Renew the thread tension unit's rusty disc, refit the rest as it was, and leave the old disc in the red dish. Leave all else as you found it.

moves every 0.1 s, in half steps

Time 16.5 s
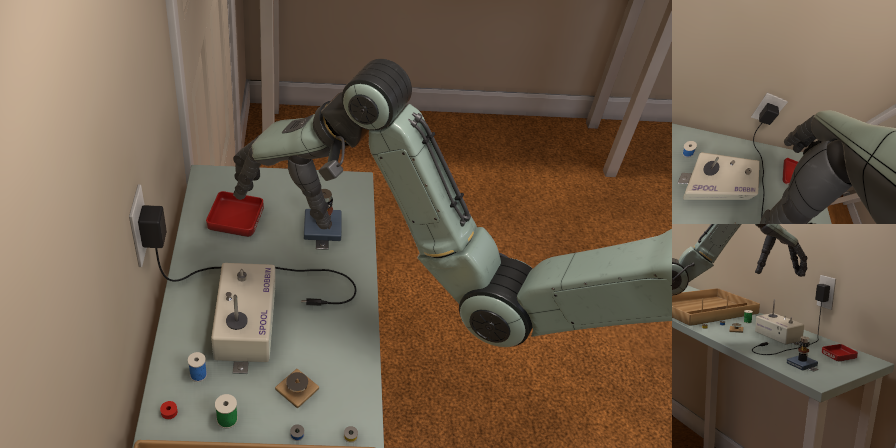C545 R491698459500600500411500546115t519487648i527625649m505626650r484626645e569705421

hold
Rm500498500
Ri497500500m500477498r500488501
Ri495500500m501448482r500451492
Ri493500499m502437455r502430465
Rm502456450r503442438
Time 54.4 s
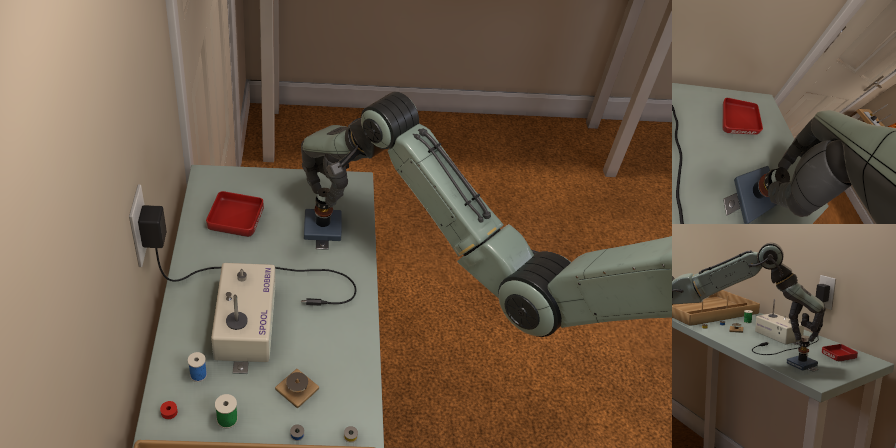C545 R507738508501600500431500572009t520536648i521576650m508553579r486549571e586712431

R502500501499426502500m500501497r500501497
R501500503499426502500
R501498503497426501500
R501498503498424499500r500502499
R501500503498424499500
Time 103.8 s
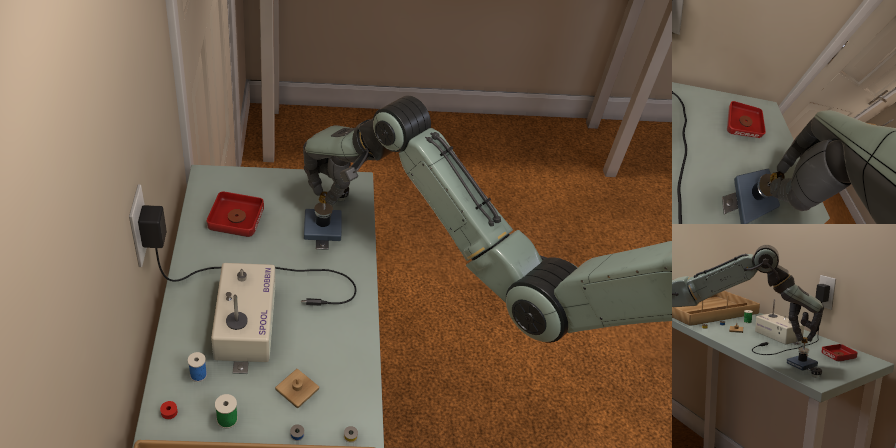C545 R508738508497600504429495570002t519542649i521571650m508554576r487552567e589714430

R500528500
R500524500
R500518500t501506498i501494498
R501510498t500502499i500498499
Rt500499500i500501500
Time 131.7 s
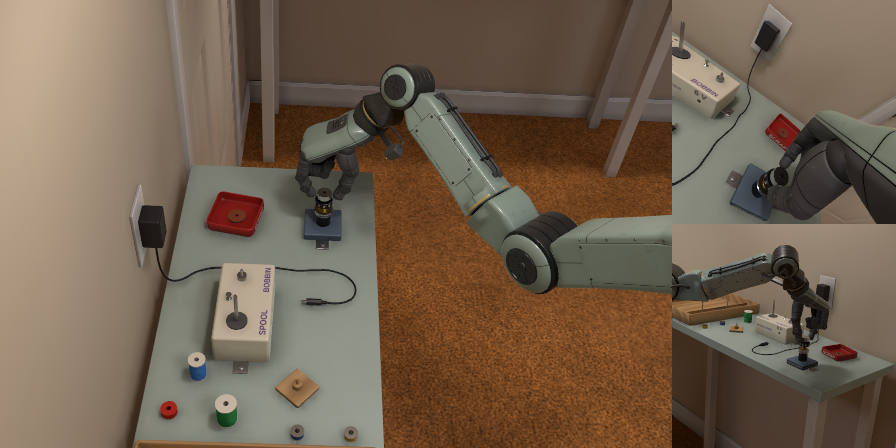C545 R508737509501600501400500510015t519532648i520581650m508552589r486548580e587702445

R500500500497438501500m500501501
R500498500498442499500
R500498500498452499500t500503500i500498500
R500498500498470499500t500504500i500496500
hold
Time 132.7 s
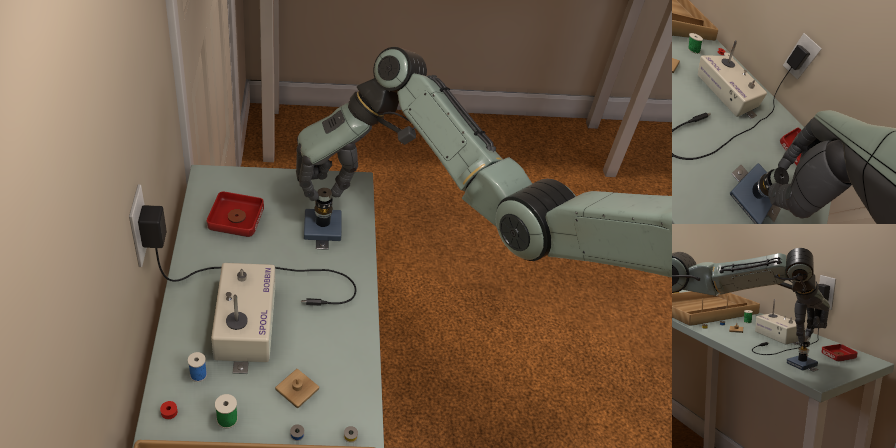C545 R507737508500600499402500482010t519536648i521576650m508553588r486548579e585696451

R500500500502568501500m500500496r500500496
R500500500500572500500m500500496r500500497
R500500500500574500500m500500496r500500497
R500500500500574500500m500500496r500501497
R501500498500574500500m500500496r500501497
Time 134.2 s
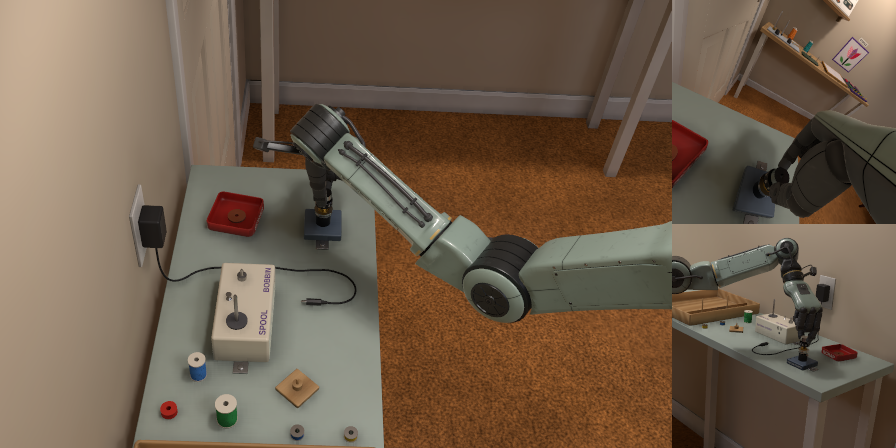C545 R508738508500600500534500594009t518537648i521575649m508554576r486551568e569701430

R500498500500562500500t502508498i501492498
R500498500500548500500t501503499i501497499
R500500500500530500500t500499500i500501500
R500498500498514499500
Rt501500500
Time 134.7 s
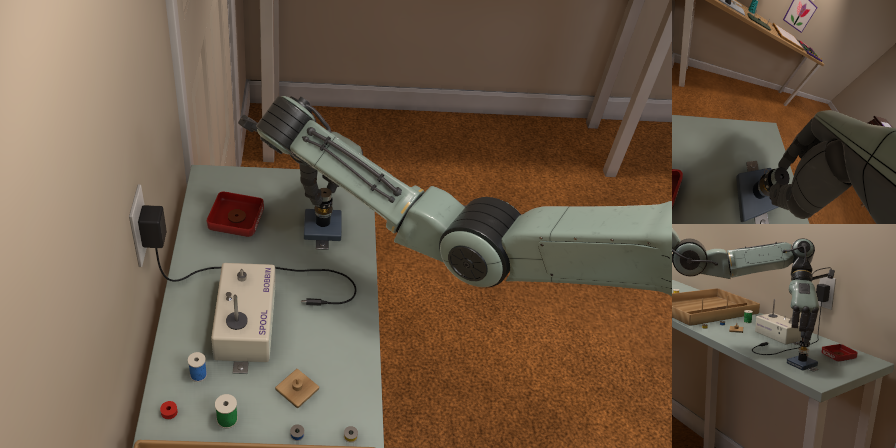C545 R508737508500600500567500574012t518535648i521577649m508554576r486551568e561688434

Rt501499500i500501500
hold
R500500500500496500500
R500502500500476500500
R500502500500452500500i500499500
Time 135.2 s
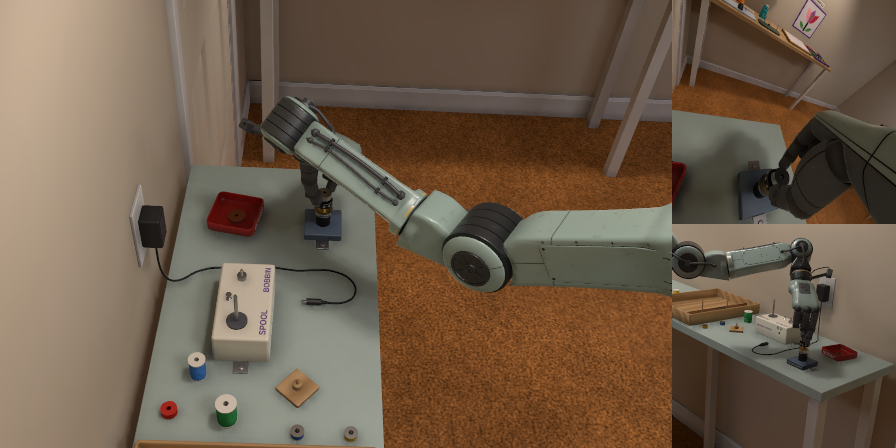C545 R507738508500600499557500582013t519534648i521578649m508554576r486551568e562691433

R501500498502442501500t500499500i499501500m500499505r500498505
R501498498502440501500m500499506
R500500500500432500500m500499505r500499504
R500502500500426500500t500499500
R502502501499424502500i500501500m500500503r500499503
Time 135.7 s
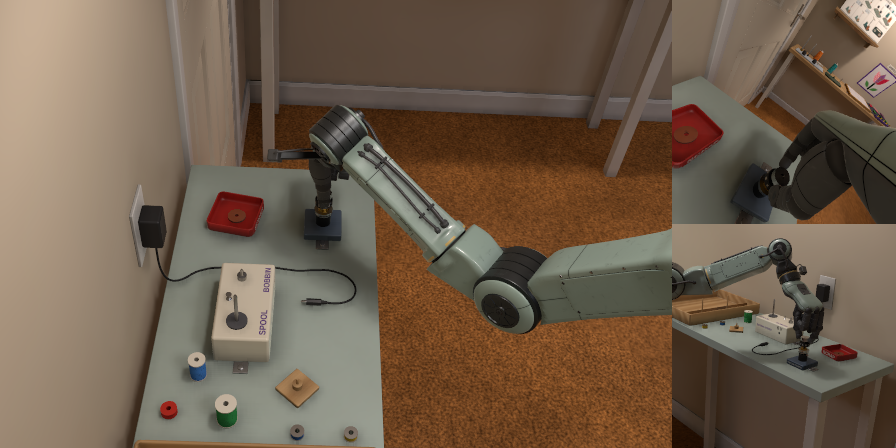C545 R507737508501600500504500600014t519533648i520579649m508553582r486550573e575707428

R502500501499424502500r500499505
R500500500499426502500t501499501m499501504r500499505
R500500500499426502500m499500503r500500504
R499500502499428502500m500500503
R501500503499428502500m500500503
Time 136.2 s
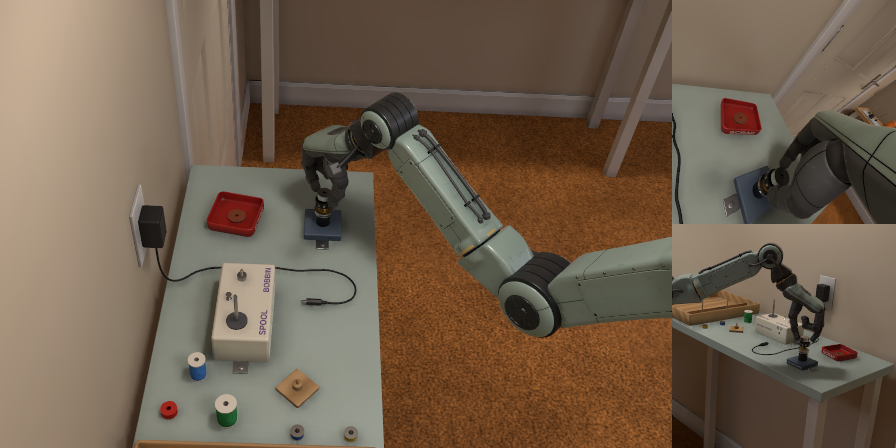C545 R507737508501600500432500574016t519532649i520580650m508553587r486548579e586712431

R502500501497428501500
R500500500497426501500m500500502
R500500500498426499500i500500501
R499500502498426499500
R500500500497424501500
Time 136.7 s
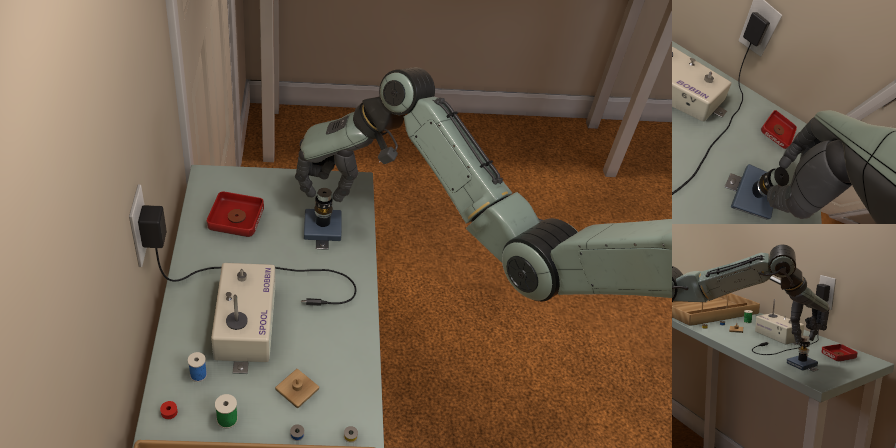C545 R507738508501600501401501512016t519532649i521581651m508553589r486549579e588706442

R500500500497426501500t500503500i500498500
R502498501497446501500t500506500i500494500
R500498500497472501500t500506500i500493500
R501500498498496499500t500502499i500496499
R500500500500512500500t500506498i501494498m500500499r500500499
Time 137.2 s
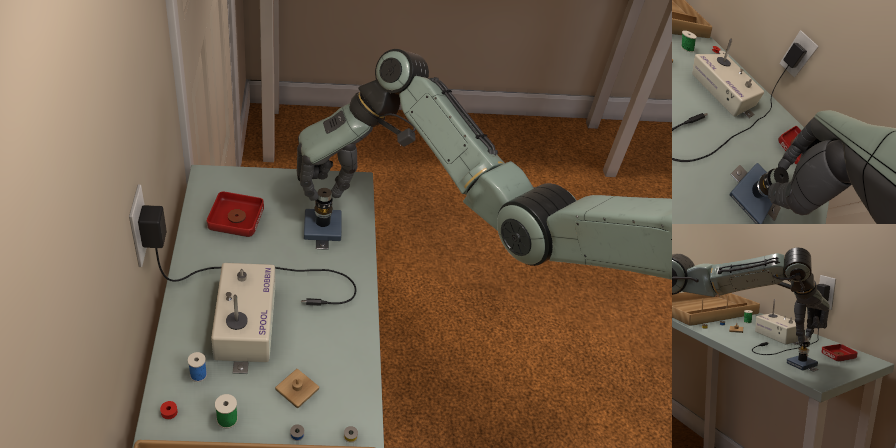C545 R508737508500600500402500481010t519535649i521577651m508553589r486549579e585696451

R500502500500538500500t501511497i502490497m500500496r500500496
R500500500500562500500t502513496i502488496
R501500498500574500500t502513496i502487496m500500496r500500496
R501500498500576500500t502513497m500500496r500500497
R498500499500576500500m500500496r500501497
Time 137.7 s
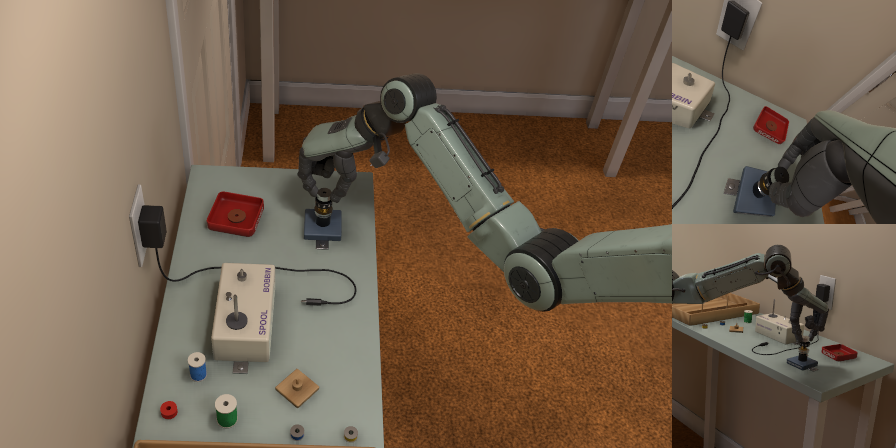C545 R508738508500600499409500541009t519537648i521575650m508553583r486549573e588708439

R499498497501574498500m500500496r500501497
R499500497501572498500
R498500499503572499500m500500496r500501497
R498500499503572499500
R498500499501574498500m500500497r500501497
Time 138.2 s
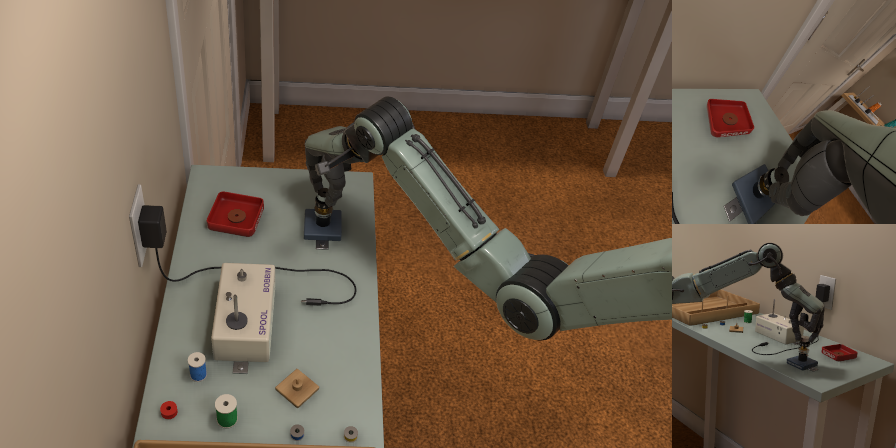C545 R508738508499600500456500590009t519537649i521575650m508553578r486550569e585712430

R498500499501574498500m500501498r500501498
R498500499501576498500
R498498499501576498500
R498500499501576498500
R498500499501572498500
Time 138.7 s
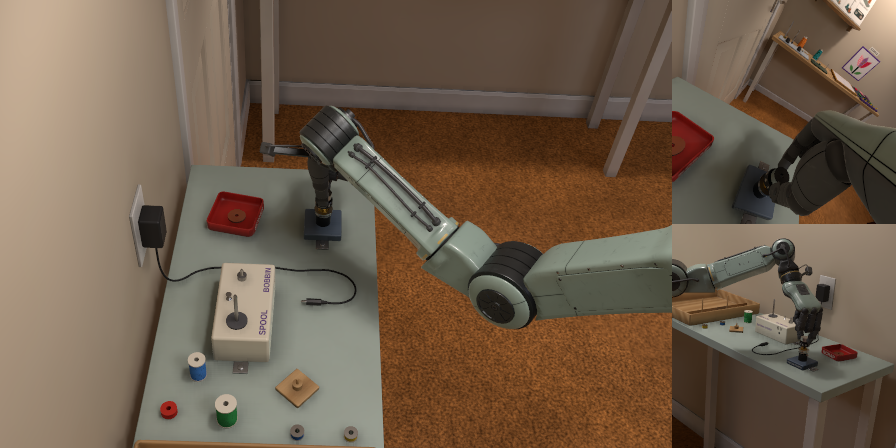C545 R508738508499600500519500598009t519537649i521575650m508554576r486551568e573705428

R498498499499568497500
R498498499499566497500t503511497i501490497
R500498500499552497500t501504499i500496499
R500498500499532497500t500499500i501500500
R498500499498496499500i500501500
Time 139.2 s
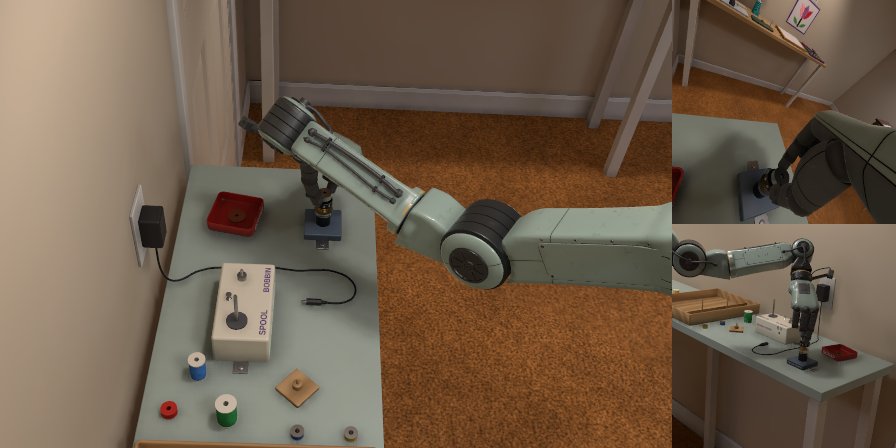C545 R508738508500600500565500576011t518535649i521576650m508554576r486551568e561690433

R500500500500462500500
R503500499500446500500t501499500i500501500
R501500498500440500500t500498500i500502500
R500500500500432500500t500496500i500503500
R502500501500426500500t500497500
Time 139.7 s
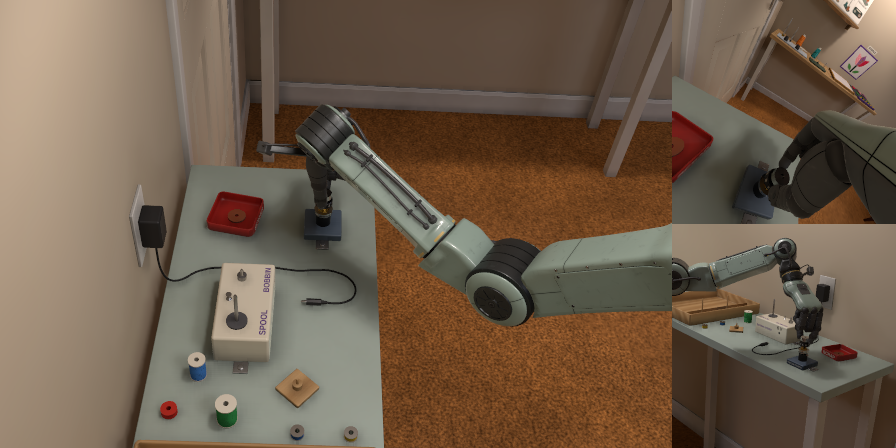C545 R507737508500600500514500599016t518532649i521580650m508554576r486551568e572703429

R502500501500424500500m500499503r500499502
R500500500500424500500m500499507r500499506
R500502500499426502500t501500500m500500507r501497508
R500502500499426502500i499500500m500500504r500498508
R500500500499428502500m500500503r500499506
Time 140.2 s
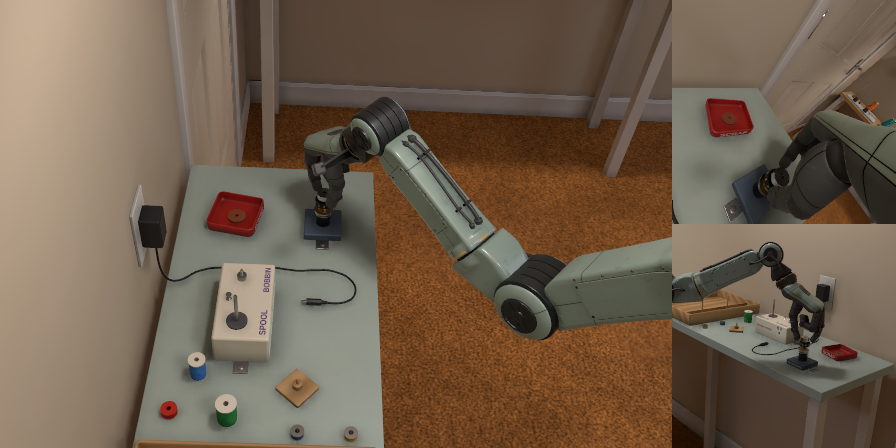C545 R507737508501600500451500587017t519532649i521581650m508553583r487548576e584712429

R502500501499428502500m500500503
R502500501497428501500
R499500502497428501500m500500503
R499502502497426501500
R500500500497424501500m499500502
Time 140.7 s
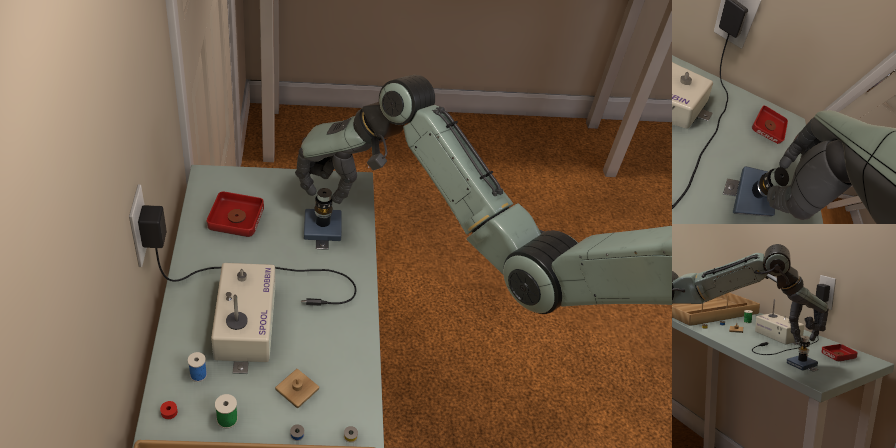C545 R507738508500600501407500536016t519532649i520581650m508553587r486548579e588708439

R500500500497424501500m499500502
R502500501498424499500t500501500i500498500
R502498501498442499500t500504500i500495500
R500498500497468501500t500505500i501494500m500500501
R501500498498490499500t500505500i501494500
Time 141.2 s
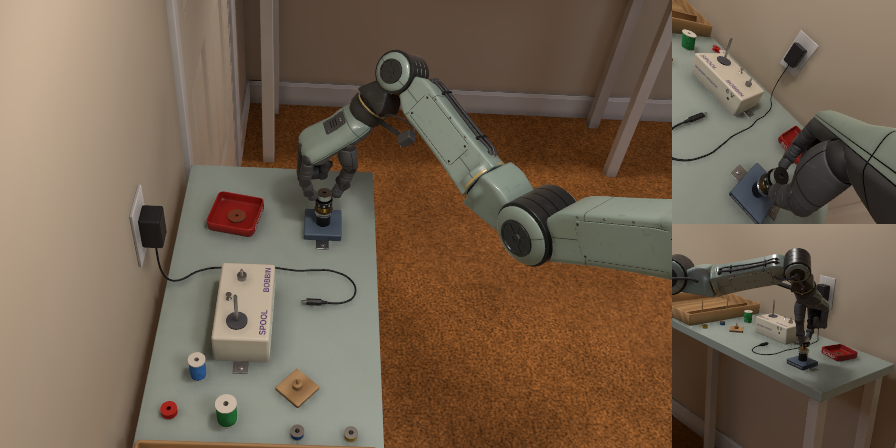C545 R508738509500600500402500479011t519535649i521577651m508552589r486548579e585696451

R501500498498508499500t500501500i500498500
R501500498498532499500t501505499i501493498m500500499r500500499
R500500500500558500500t502510497i502488496m500500496r500500496
R501502498500574500500t502512497i502486496
R501500498500578500500i502488496m500500496r500500496
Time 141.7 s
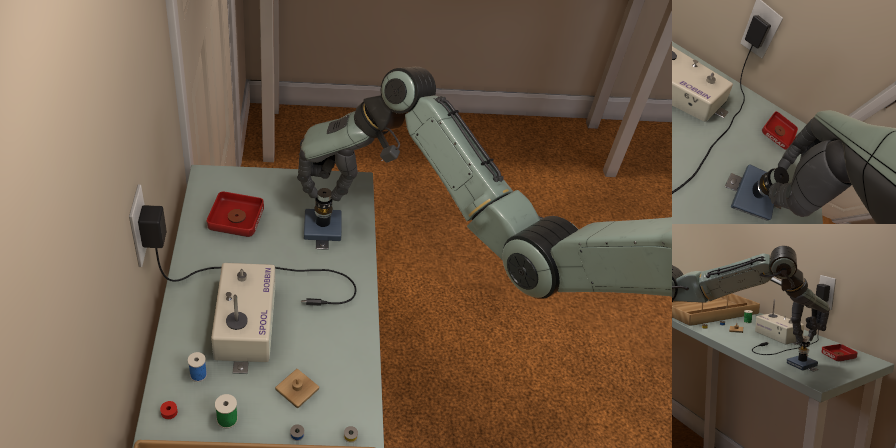C545 R508738509500600499403500525009t519536649i521576650m508553586r486548575e588705443

R501500498500576500500t502512497m500500496r500500497
R501500498501574498500m500500496r500500497
R499500497501574498500t503512497m500500496r500501497
R499500497503572499500
R499500497503572499500t504511497i501488497m500500496r500501497
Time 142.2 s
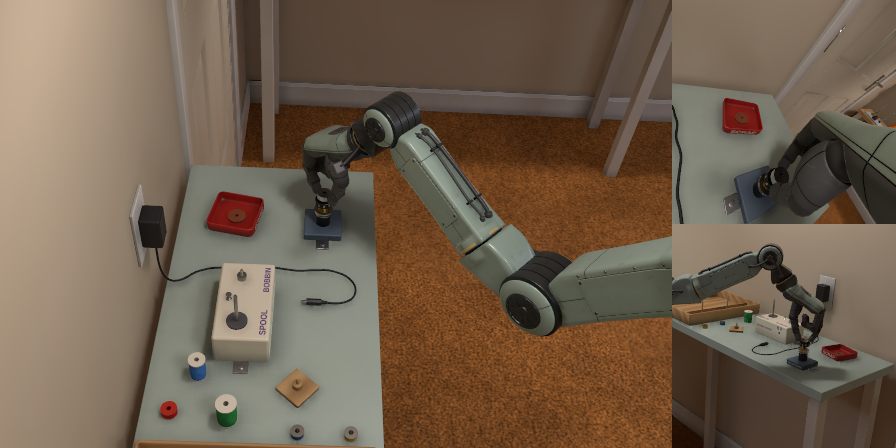C545 R508738508500600500441500581009t518536648i522576650m508553580r486549571e586712431

R498500499501574498500
R498500499501576498500m500500497r500501497
R498500499501576498500m500501498
R498498499501576498500
R498500499501578498500
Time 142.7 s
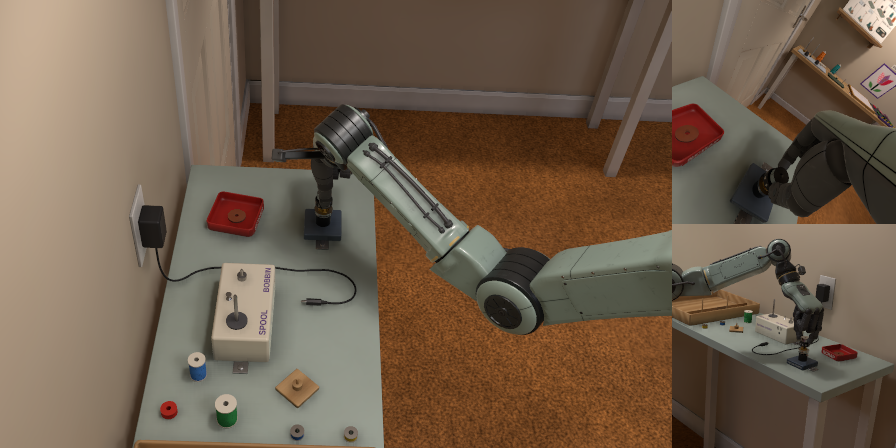C545 R508738509500600499509501600010t519536648i521575650m508554576r486551568e576707428

R498500499501574498500
R498498499501568498500
R498498499501566498500r500501500
R498498499501556498500t501505499i500495499
R498498499501538498500t500499500i500499500r500499500
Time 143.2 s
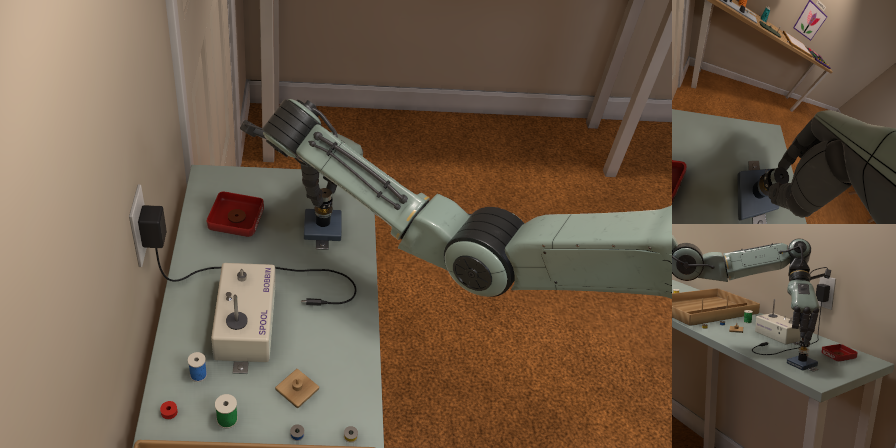C545 R508738508500600501563500578011t519535648i521576650m508554576r486551568e563692432

R498498499498520499500i500501500r500499500
Rt501499500
hold
R501500498500500500500t500498500i500501500
Rt500497500i500503500
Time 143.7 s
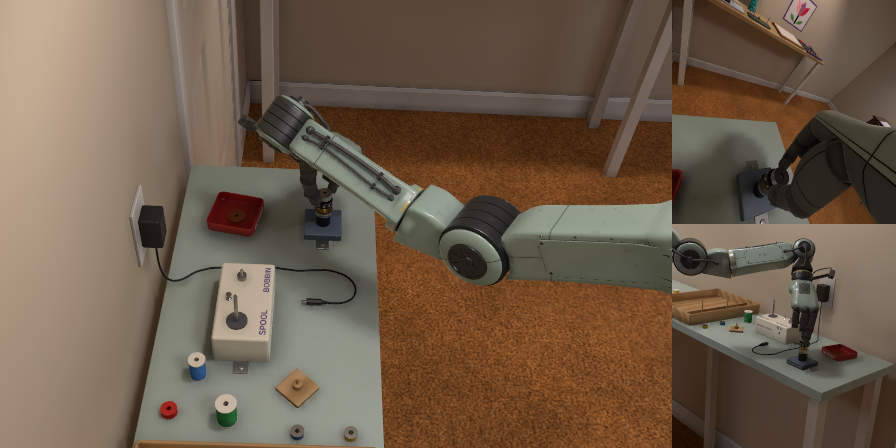C545 R508738508500600500567500574014t519533649i521578650m508554576r486550568e561688434

Rt500498500i500503499
Rm500500501r500500501
R499500502500484500500m500499506r500499506
R499500502500460500500m500498509r500498509
R501500498500446500500m500497506
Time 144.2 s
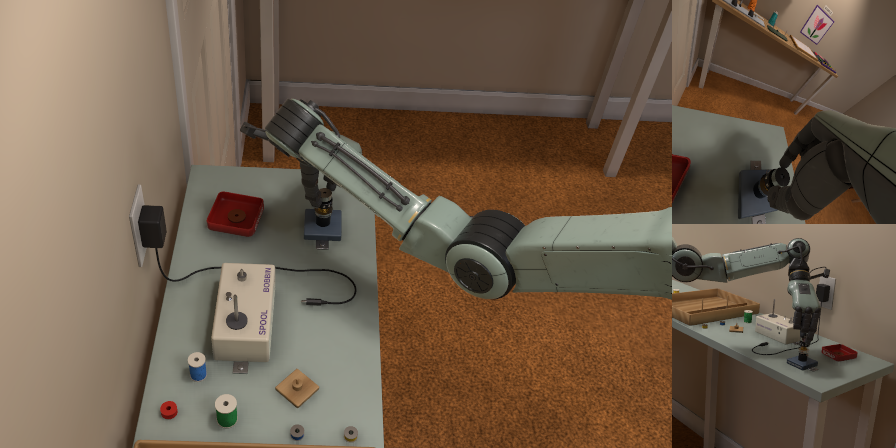C545 R507738508500600500551500586016t519532648i521581650m508552583r486548575e564693432

R501500498500442500500m500498505r500500505
R502500501500436500500m500500503r500500503
R502502501500428500500r500500503
R502502501501424503500m500501502
R502500501501424503500m500501502
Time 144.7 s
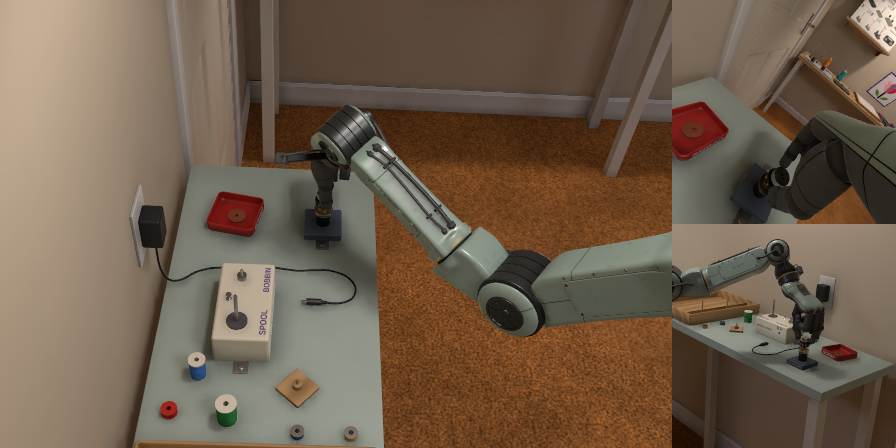C545 R508738508500600500488500599016t519532648i521581650m508551588r486548580e577708428

R500500500500426500500m500501502
R500500500500426500500m500501502
R499500502499428502500
R500502500497428501500
R500500500497428501500
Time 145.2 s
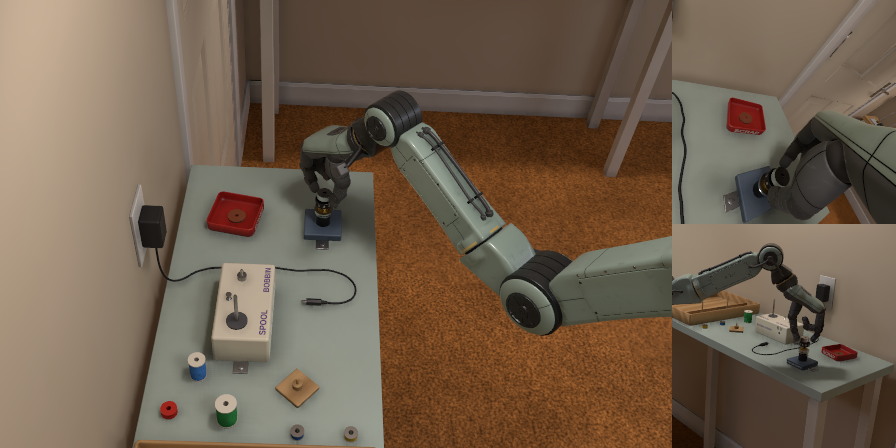C545 R507738508501600501427500568016t519532648i521581650m508552590r486548580e587712432

R500498500497428501500
R502500501497426501500
R501500503497424501500
R499500502497424501500
R500500500497424501500
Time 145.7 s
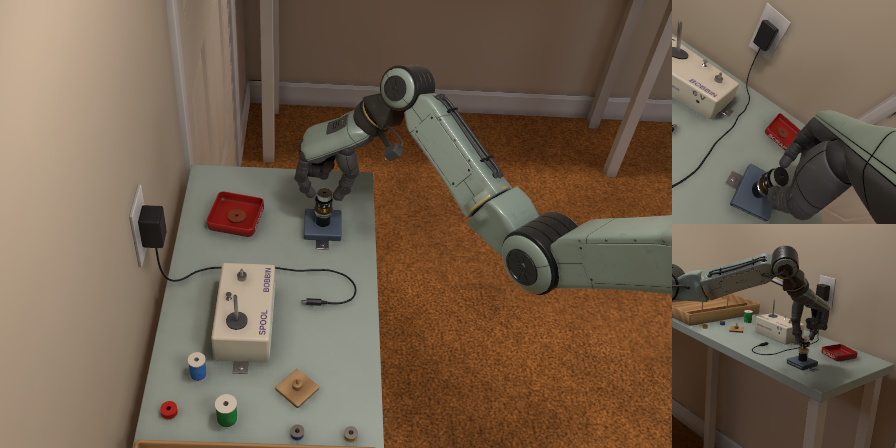C545 R507738508500600501400500504016t519532648i521581650m508552590r486548580e587704444

R501500498498438499500t500503500i499499500
R500500500498464499500t500505500i500495500
Ri500492500
R503498499500504500500t500499500i500497500
R501500498500526500500t500501500i500501500
